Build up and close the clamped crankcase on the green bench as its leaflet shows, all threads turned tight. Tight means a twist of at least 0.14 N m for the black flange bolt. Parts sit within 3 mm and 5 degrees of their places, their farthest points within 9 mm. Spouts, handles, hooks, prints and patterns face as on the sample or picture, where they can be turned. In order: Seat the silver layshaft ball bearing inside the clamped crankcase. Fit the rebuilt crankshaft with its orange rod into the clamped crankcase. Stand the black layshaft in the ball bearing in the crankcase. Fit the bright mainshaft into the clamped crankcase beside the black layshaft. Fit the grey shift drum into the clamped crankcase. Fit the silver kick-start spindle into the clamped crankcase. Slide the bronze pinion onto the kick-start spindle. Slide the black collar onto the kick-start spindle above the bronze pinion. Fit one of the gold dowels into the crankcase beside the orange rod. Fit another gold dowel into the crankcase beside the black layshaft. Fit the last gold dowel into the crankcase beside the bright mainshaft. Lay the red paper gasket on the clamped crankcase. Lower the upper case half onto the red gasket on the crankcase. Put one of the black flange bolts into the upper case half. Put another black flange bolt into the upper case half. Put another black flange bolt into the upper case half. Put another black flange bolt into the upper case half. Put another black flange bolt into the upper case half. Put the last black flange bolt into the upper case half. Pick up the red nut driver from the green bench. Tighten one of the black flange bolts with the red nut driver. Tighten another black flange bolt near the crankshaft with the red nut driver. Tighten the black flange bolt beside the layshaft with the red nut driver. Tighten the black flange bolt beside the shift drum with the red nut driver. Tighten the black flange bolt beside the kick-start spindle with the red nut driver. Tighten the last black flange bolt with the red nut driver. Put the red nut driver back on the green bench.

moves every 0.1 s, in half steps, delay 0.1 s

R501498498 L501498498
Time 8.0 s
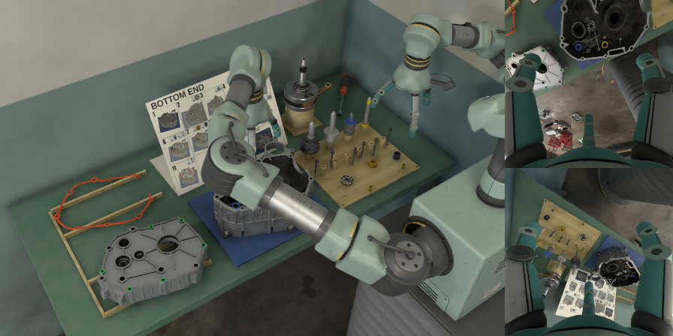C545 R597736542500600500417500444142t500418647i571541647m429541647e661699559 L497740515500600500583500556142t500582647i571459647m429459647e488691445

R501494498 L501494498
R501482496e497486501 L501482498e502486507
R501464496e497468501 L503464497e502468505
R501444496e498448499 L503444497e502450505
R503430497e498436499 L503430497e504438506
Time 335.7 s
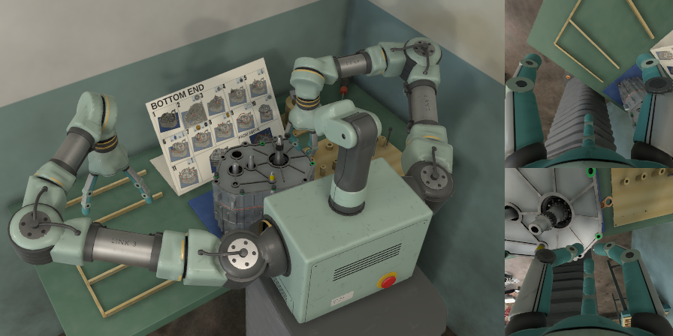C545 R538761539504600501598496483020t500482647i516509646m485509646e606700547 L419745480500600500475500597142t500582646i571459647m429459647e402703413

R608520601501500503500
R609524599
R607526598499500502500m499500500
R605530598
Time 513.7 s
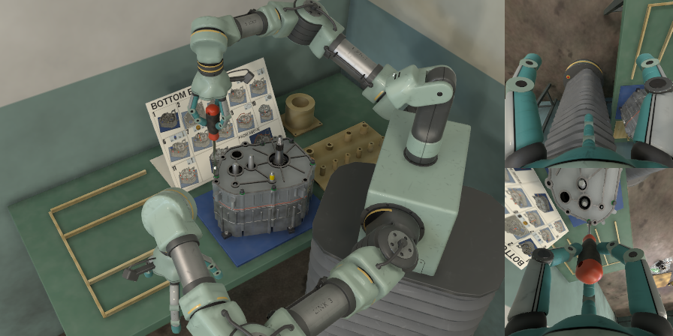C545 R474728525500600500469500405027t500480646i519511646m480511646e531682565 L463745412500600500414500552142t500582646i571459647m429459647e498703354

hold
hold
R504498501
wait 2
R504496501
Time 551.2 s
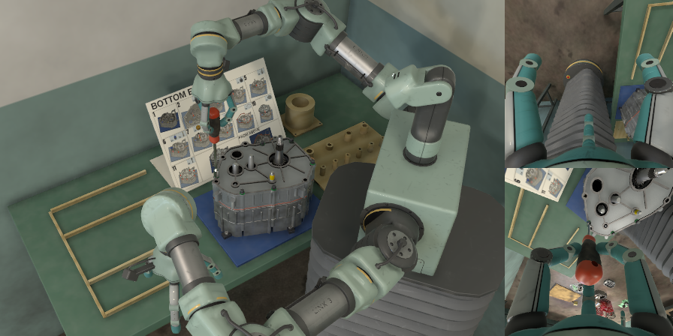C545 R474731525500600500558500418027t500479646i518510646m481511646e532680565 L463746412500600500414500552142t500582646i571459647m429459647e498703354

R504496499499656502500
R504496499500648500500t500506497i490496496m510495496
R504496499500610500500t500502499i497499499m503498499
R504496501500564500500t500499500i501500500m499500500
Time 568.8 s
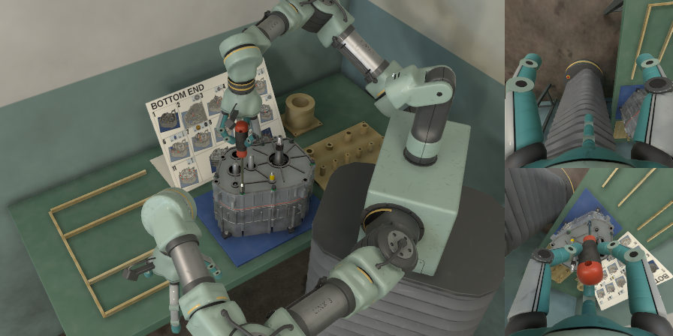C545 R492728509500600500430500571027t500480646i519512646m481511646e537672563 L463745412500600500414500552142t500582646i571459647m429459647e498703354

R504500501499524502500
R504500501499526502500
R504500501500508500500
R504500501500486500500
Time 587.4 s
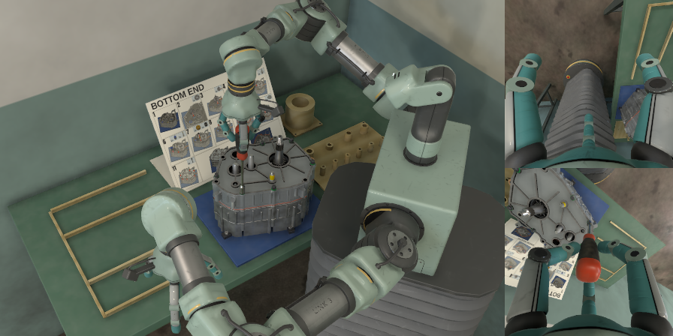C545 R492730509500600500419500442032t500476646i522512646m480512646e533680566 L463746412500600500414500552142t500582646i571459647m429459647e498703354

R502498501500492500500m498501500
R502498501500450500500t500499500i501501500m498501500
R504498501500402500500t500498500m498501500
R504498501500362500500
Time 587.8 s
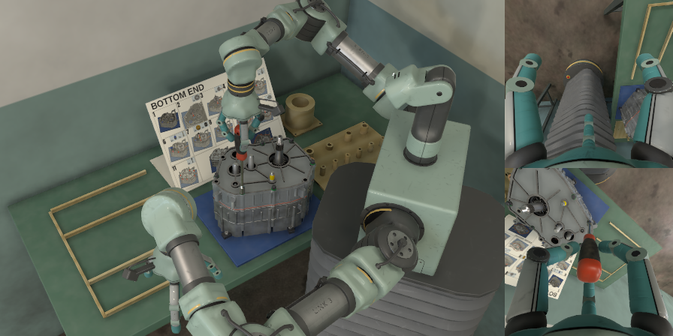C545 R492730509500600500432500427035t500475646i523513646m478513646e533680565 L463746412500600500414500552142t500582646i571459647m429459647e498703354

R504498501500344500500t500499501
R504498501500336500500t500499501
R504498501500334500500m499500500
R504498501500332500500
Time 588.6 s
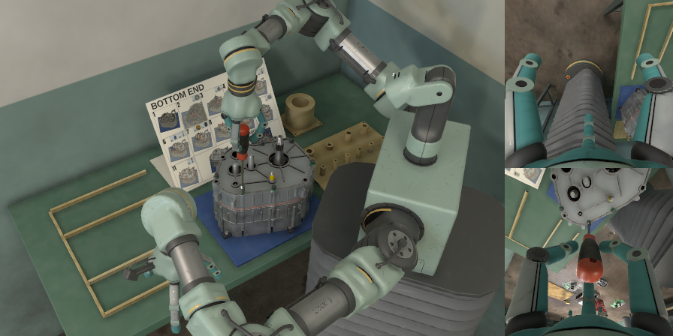C545 R492730509500600500577500437038t500473647i523513646m477513646e535676565 L463745412500600500414500552142t500582646i571459647m429459647e498703354

R502498501500334500500
R502498501500332500500
R502498501500332500500
R504498501500332500500
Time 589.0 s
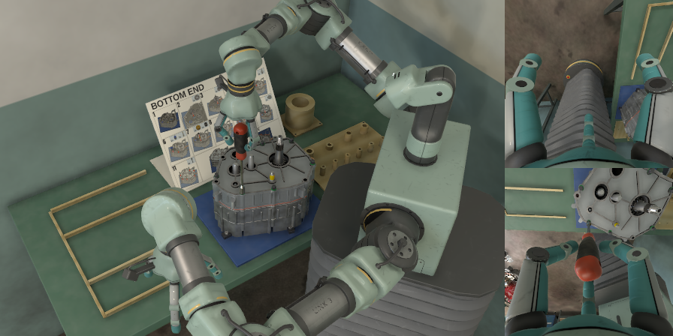C545 R492730509500600500595500531038t500473647i523513646m477513646e536675564 L463745412500600500414500552142t500582646i571459647m429459647e498703354

R504498501500332500500
R504498501500332500500
R504498501500332500500
R504498501500332500500
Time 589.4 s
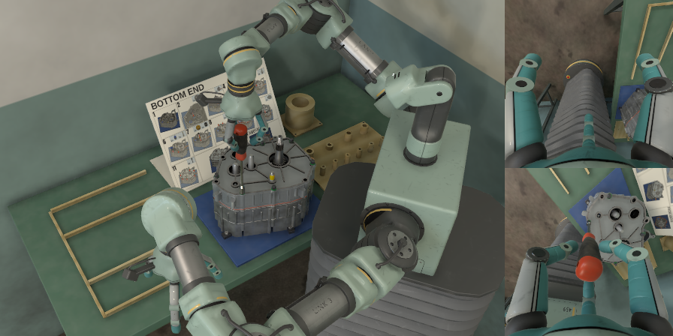C545 R492730509500600500535500594038t500473647i523513646m477513646e536674564 L463745412500600500414500552142t500582646i571459647m429459647e498703354

R504498501500332500500
R504498501500334500500
R504498501500334500500
R504498501500334500500
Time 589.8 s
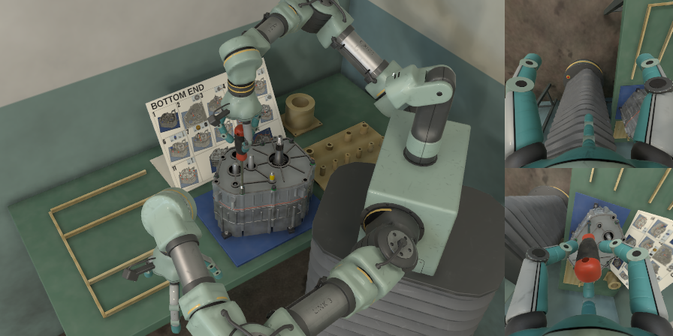C545 R492730509500600500458500591038t500473647i523513646m477513646e537673564 L463745412500600500414500552142t500582646i571459647m429459647e498703354

R504498501500332500500
R504498501500332500500
R502498501500340500500t500505500i497498500m503498500
R502498501500382500500i496498500m504498500
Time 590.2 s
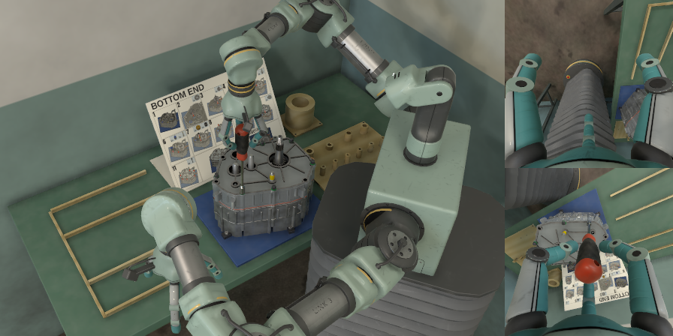C545 R492730509500600500401500514036t500474647i522513646m477513646e537672564 L463745412500600500414500552142t500582646i571459647m429459647e498703354

Rt500505500
R504498501500470500500t500504500i496498500m504498500
Rt500502499i498499499m502499499
Rt500506497i493495496m508496496
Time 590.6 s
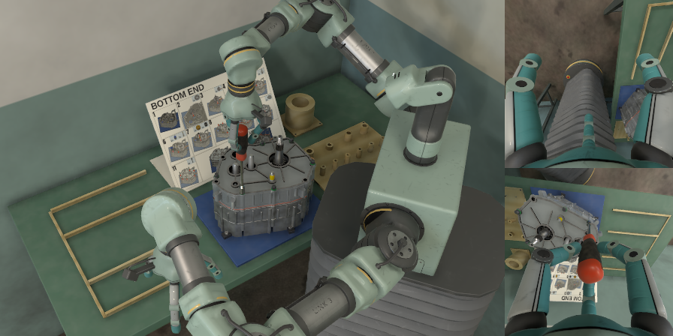C545 R492730509500600500401500484030t500478647i520512647m479512647e537672563 L463745412500600500414500552142t500582646i571459647m429459647e498703354

R504498501t500510496i488492494m513493494
Rt500511495i487492493m514493493
Ri487493494m513493494
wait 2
R504496501500550500500t500509496
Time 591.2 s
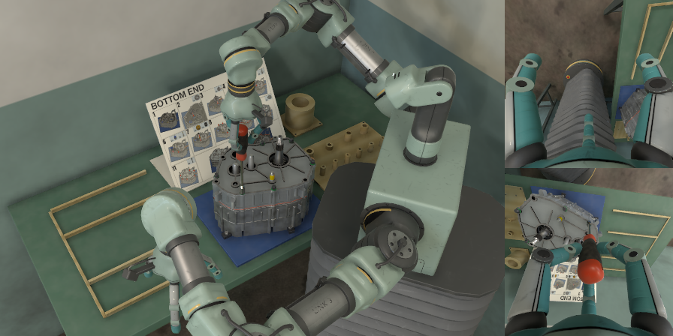C545 R492730509500600500401500483027t500480646i519511646m481511646e537672564 L463745413500600500414500552142t500582646i571459647m429459647e498703354

R504496501500600500500
R504496501500642500500
R504496501499658502500
R504496501499664502500
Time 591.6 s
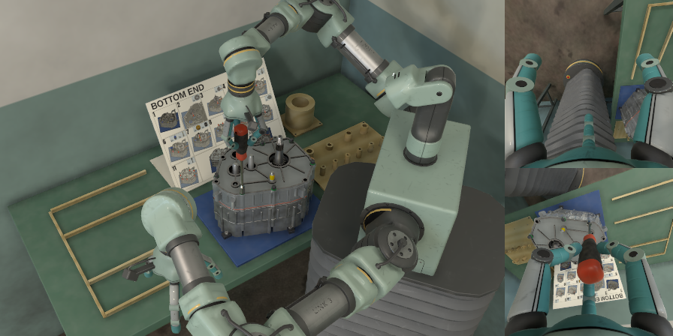C545 R492730509500600500405500533027t500480646i519511646m481511646e537672563 L463745412500600500414500552142t500582646i571459647m429459647e498703354

R504496501499666502500
R504496501500668500500
R504496501500668500500
R502496501500668500500
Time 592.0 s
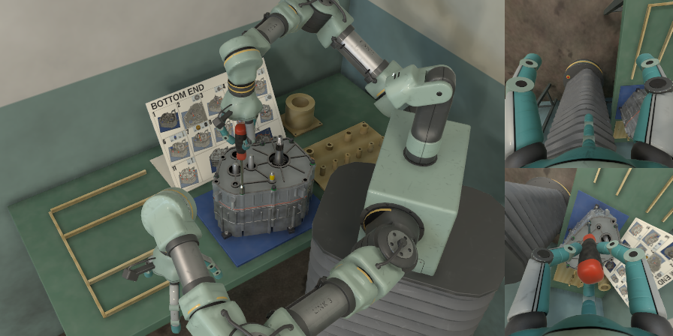C545 R492730509500600500466500594027t500480646i519511646m481511646e537673564 L463745413500600500414500552142t500582646i571459647m429459647e498703354

R502496501499668502500
R504496501499668502500
R504496501499668502500
R504496501500666500500
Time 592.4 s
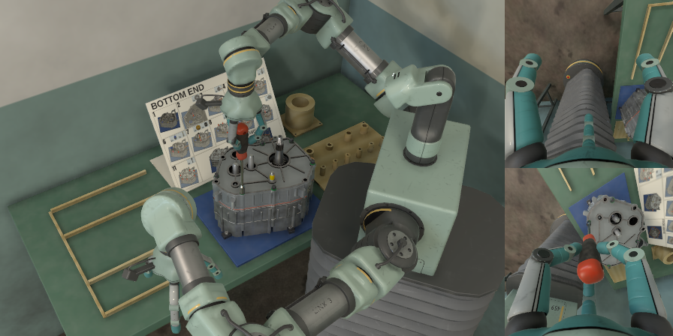C545 R492730509500600500552500585027t500480646i519511646m481511646e536674564 L463746412500600500414500552142t500582646i571459647m429459647e498703354

R504496501500666500500
R504496501500668500500
R504496501499668502500
R504496501499668502500
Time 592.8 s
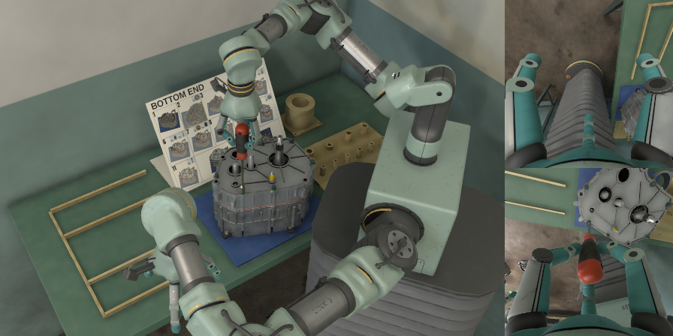C545 R492730509500600500599500513027t500480646i519511646m481511646e536674564 L463745412500600500414500552142t500582646i571459647m429459647e498703354

R504496501500668500500
R504496501500668500500
R504496501500668500500i486494494
R504496499500666500500
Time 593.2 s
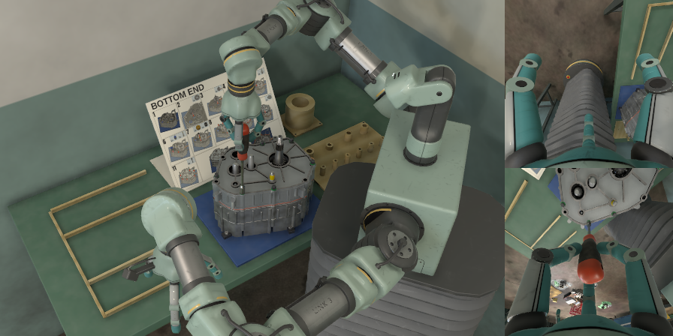C545 R492730509500600500564500423027t500480646i519511646m481511646e535676565 L463745413500600500414500552142t500582646i571459647m429459647e498703354

R504496499499666502500e489520502
R504496501499668502500
R504498501499668502500
R504496501500668500500
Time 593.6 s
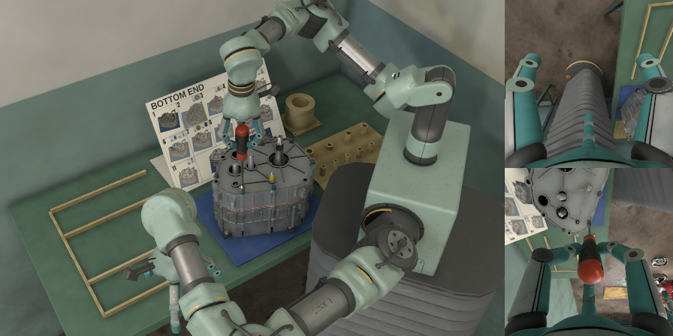C545 R492730509500600500491500400027t500480646i519511646m481511646e534678565 L463746412500600500414500552142t500582646i571459647m429459647e498703354

R504498501498660499500t500507497i490495496m509494496
R504496501498618499500t500502499i496498499m503498499
Rt500499500i501500500m499500500
R504498501500530500500t500498500i502501500m498501500
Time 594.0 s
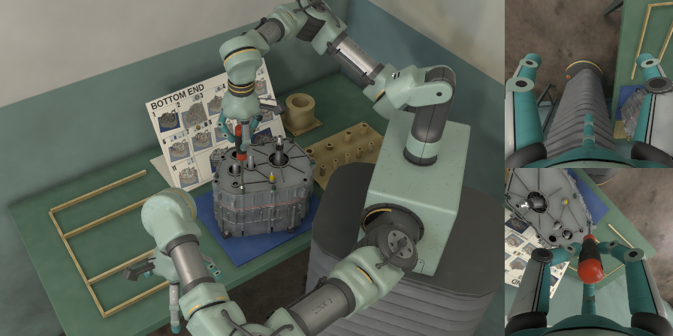C545 R492730509500600500423500436029t500479646i519511646m480511646e533680566 L463745412500600500414500552142t500582646i571459647m429459647e498703354

R504498501t500497500i503502500m498502500
Rm498501500
Rt500497500i501501500
hold
R502498501500492500500t500498500i501500500
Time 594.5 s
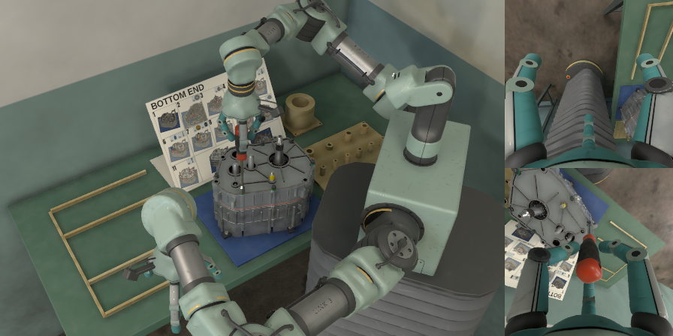C545 R492730509500600500418500442035t500475646i522513646m478513646e533680566 L463745412500600500414500552142t500582646i571459647m429459647e498703354

R504498501500450500500
R504498501500402500500m499501500
R504498501500362500500
R504498501500342500500
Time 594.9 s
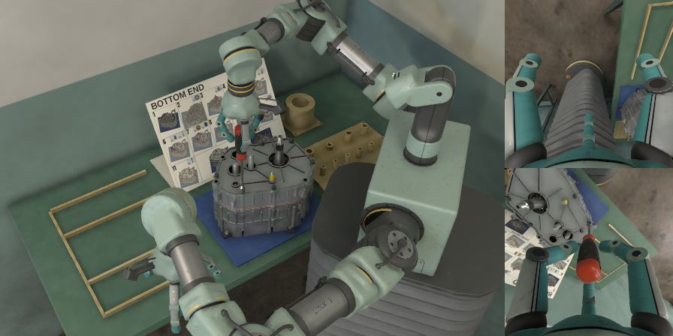C545 R492730509500600500439500421037t500473646i523513646m477513646e534679565 L463746412500600500414500552142t500582646i571459647m429459647e498703354

R504498501500336500500
R504498501500334500500
R502498501500334500500
R502498501500332500500
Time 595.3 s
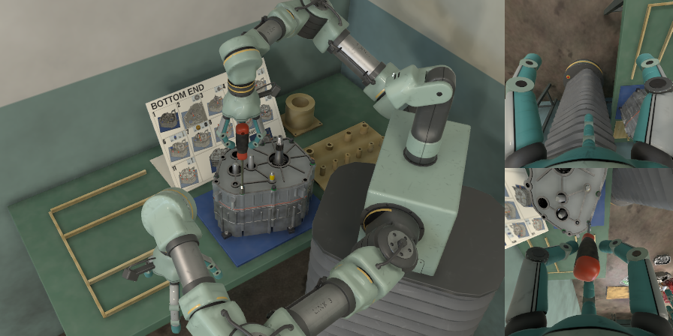C545 R492730509500600500510500400038t500473646i523513646m476514646e534678565 L463745412500600500414500552142t500582646i571459647m429459647e498703354

R502496501500332500500
R504498501500332500500
R504498501500332500500
R504498501500332500500
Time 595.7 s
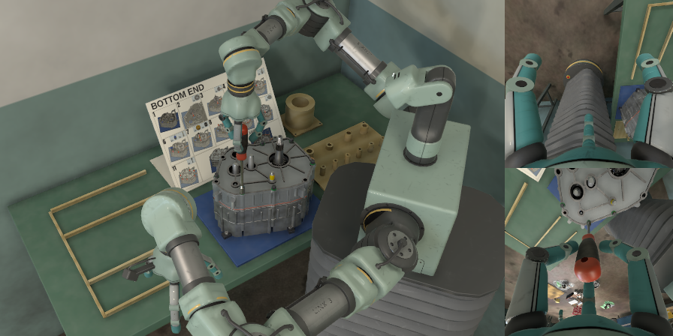C545 R492730509500600500584500446038t500473646i523513646m476514646e535676564 L463746412500600500414500552142t500582646i571459647m429459647e498703354

R504498501500332500500
R504498501500334500500
R504498501500334500500
R504498501500334500500
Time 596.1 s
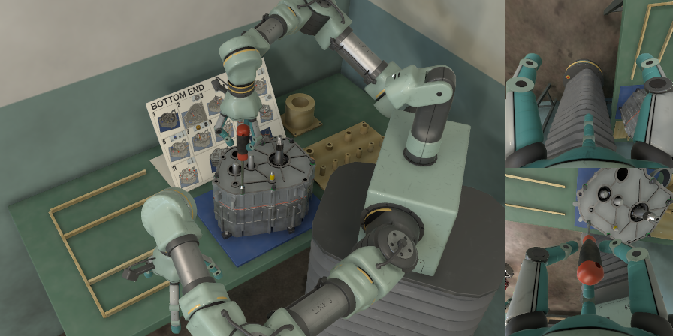C545 R492730509500600500595500532038t500473646i523513646m476514646e536675564 L463745412500600500414500552142t500582646i571459647m429459647e498703354

R504498501500332500500
R504498501500332500500
R504498501500332500500
R504498501500332500500
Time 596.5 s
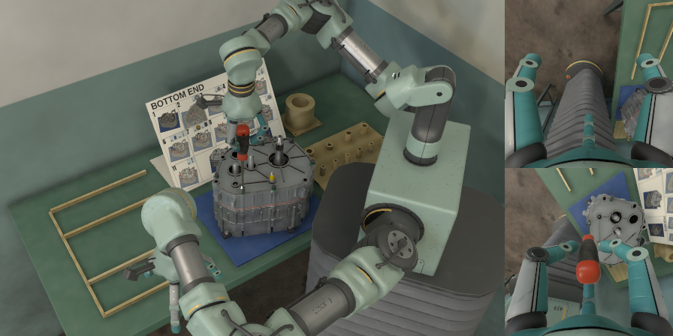C545 R492730509500600500524500597038t500473646i523513646m476514646e536674564 L463745412500600500414500552142t500582646i571459647m429459647e498703354

R504498501500332500500
R504498501500332500500
R502498501500332500500
R502498501500334500500
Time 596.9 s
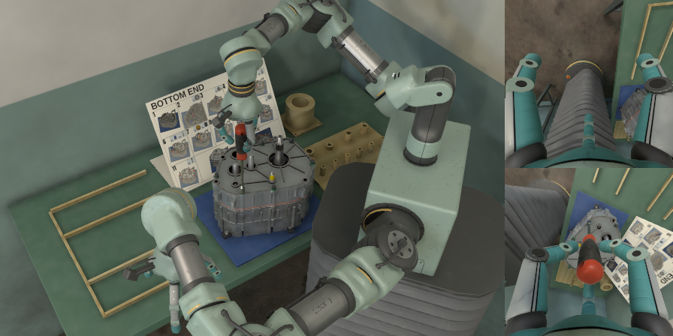C545 R492731509500600500448500585038t500473646i523513646m476514646e537673564 L463745412500600500414500552142t500582646i571459647m429459647e498703354

R502498501500334500500
R504498501500342500500t500504500i496498500m503498500
R504498501500382500500m504498500
R504498501500430500500t500504500i496498500m504498500
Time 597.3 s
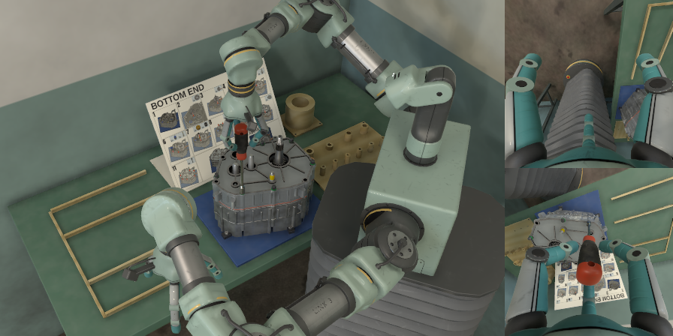C545 R492731509500600500401500514037t500474646i523513646m477513646e537673564 L463745412500600500414500552142t500582646i571459647m429459647e498703354

Rt500504500i496498500m504498500
Rt500504500m501499500
Rt500503499i495497498m505497498
Rt500506497i490494495m510494495
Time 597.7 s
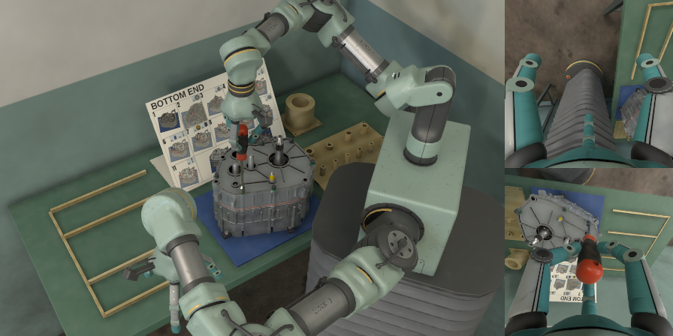C545 R492730509500600500401500483029t500479647i519511647m479512647e537673564 L463745412500600500414500552142t500582646i571459647m429459647e498703354

Rt500509495i486492492m514492492
Ri487493493m514493493
R504496501t500509496
Rm513494494
hold
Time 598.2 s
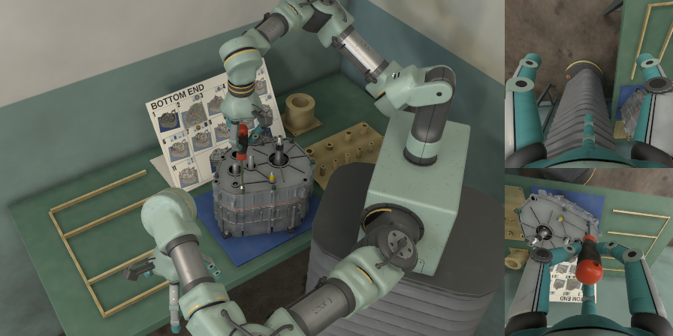C545 R492731509500600500401500483026t500479646i518510646m481511646e537673564 L463745413500600500414500552142t500582646i571459647m429459647e498703354

hold
R504496501500548500500
R504496501500594500500
R504496501500634500500
R504498501500650500500
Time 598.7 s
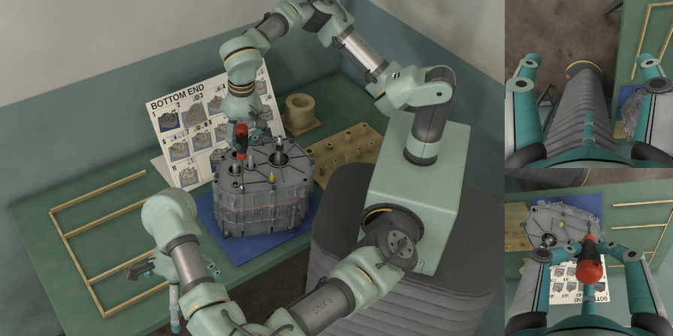C545 R492730509500600500401500511027t500479646i518510646m481511646e537673564 L463745412500600500414500552142t500582646i571459647m429459647e498703354

R504496501500656500500
R504496501500658500500
R502496501499658502500
R502496501499658502500
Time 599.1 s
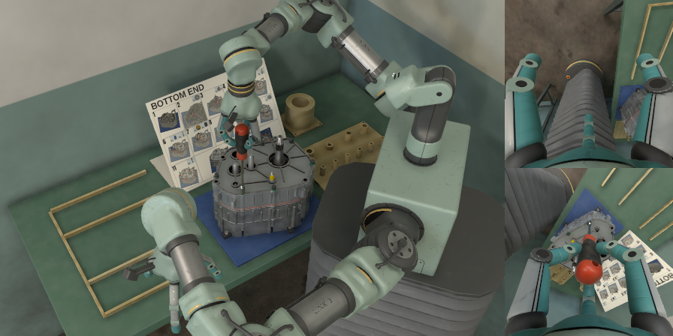C545 R492730509500600500449500586027t500479646i518510646m481511646e537673564 L463746412500600500414500552142t500582646i571459647m429459647e498703354

R504496501499658502500
R504496501500658500500
R504496501500658500500
R504496501500658500500
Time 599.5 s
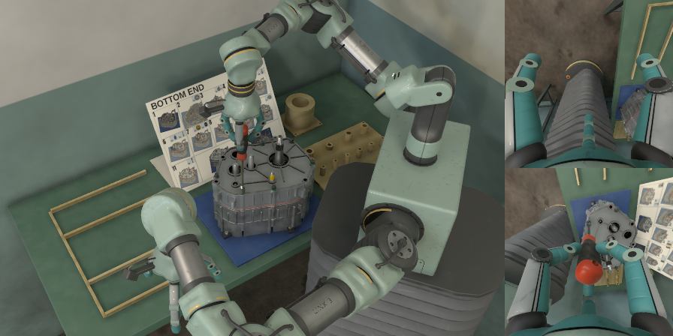C545 R492730509500600500521500598027t500479646i518510646m481511646e537674564 L463745413500600500414500552142t500582646i571459647m429459647e498703354

R504496501500658500500
R504496501500658500500
R504496501499660502500
R504498501499660502500
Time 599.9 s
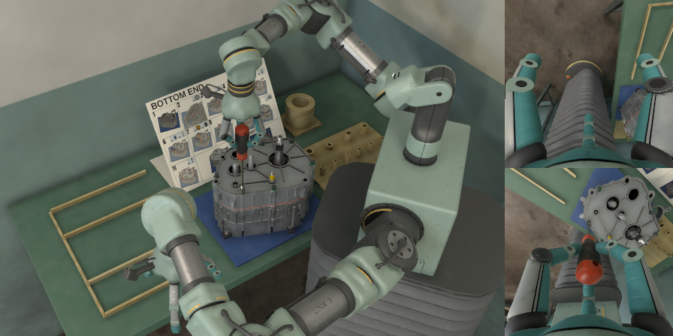C545 R492730509500600500587500549027t500479646i518510646m481511646e536674564 L463746412500600500414500552142t500582646i571459647m429459647e498703354

R504498501499658502500
R504496501500650500500
R504496501500612500500i488496495m510495496
hold
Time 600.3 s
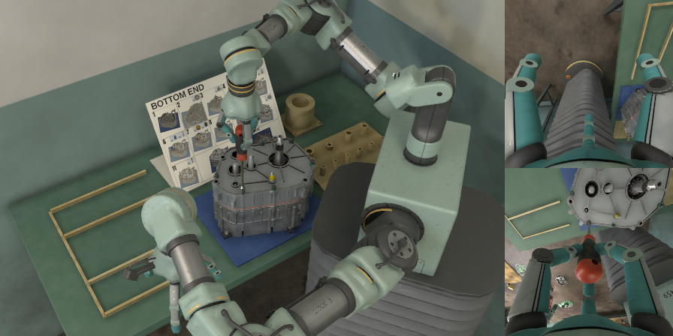C545 R492730509500600500593500462021t500482645i517508645m484510645e536675564 L463745412500600500414500552142t500582646i571459647m429459647e498703354

Rm510494496
hold
hold
hold
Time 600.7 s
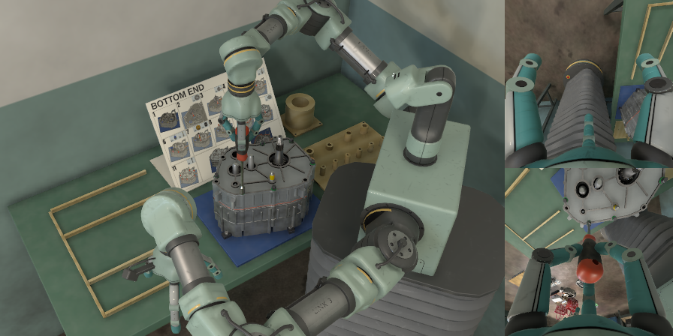C545 R492730509500600500587500451023t500481645i517509646m482510646e536675564 L463746412500600500414500552142t500582646i571459647m429459647e498703354

R504498501500524500500t500508497i486496494m512493494
R504500501500548500500i485495493m513493493
R502500501500566500500
R502500501500574500500
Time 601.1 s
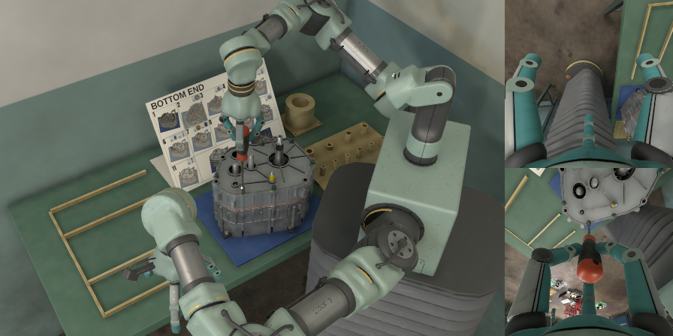C545 R492730509500600500577500436026t500480646i518509646m481510646e536675564 L463745412500600500414500552142t500582646i571459647m429459647e498703354

R504500501500576500500m515493493
R504498501500578500500
R504498501500578500500
R504498501499578502500i483496492
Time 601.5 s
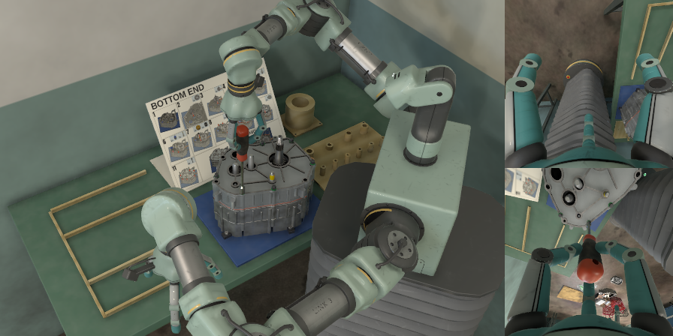C545 R492730509500600500549500413026t500480645i519509646m481511646e535676564 L463745412500600500414500552142t500582646i571459647m429459647e498703354

R504498501499578502500
R504498501499578502500
R504498501500578500500i481498492m513490493
R504498501500576500500
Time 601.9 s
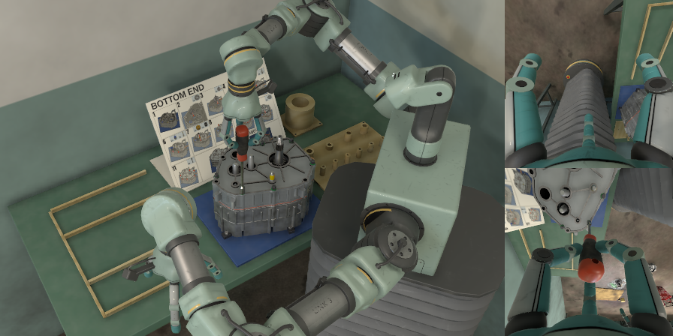C545 R492730509500600500510500401026t500481645i520508646m483513646e535677565 L463745413500600500414500552142t500582646i571459647m429459647e498703354

R502498501500564500500
R503498499500550500500i479500492m511488493
R504498499500538500500
R504498501500494500500i478502492m510486493
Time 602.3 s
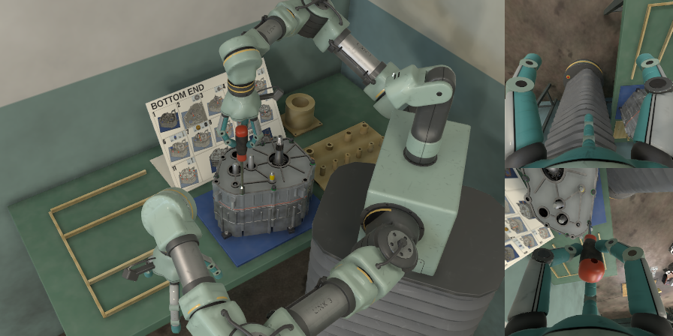C545 R492730509500600500478501403026t500481645i521507646m484514646e535677565 L463745413500600500414500552142t500582646i571459647m429459647e498703354

hold
hold
hold
hold
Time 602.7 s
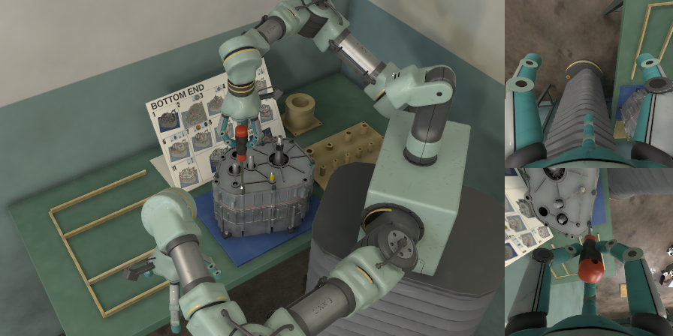C545 R492730509500600500483501402026t500481645i520509646m482513646e535677565 L463745412500600500414500552142t500582646i571459647m429459647e498703354

R504498501500518500500i478501491m512486492
R504498501500534500500m513485492
R502498501499546502500t501509496
R502498501499550502500
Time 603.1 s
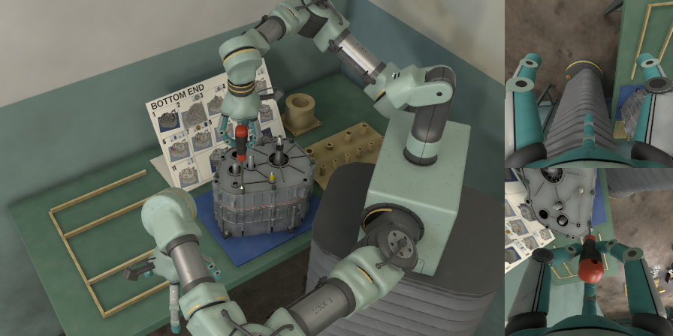C545 R492730509501600501474501403026t500481645i520508646m482513646e535677565 L463745412500600500414500552142t500582646i571459647m429459647e498703354

R502496501499542502500
R504498501500492500500
Rt501509496i477502491m511483492
hold
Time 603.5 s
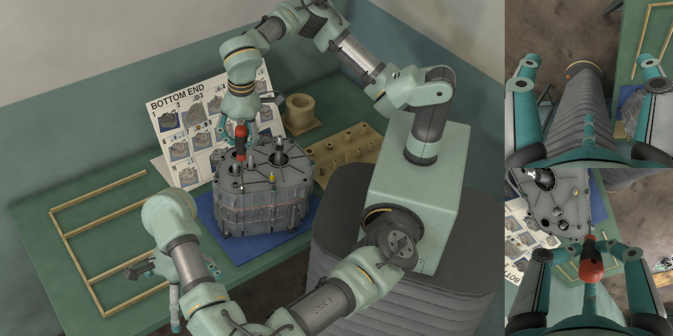C545 R492730509500600500462500407026t500481645i520508646m482513646e534678565 L463745413500600500414500552142t500582646i571459647m429459647e498703354

R504498501500492500500
hold
Rt500506497i487498494m509491495
Rt500502499i497500499m502498499
